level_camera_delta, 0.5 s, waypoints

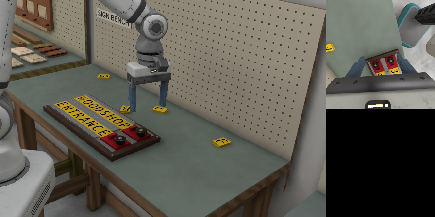R -17 455 964, 0 100 0, -88 0 -47, 80. Base. Camera 651, 2 43 90, 100 -6 0

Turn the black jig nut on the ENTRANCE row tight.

done
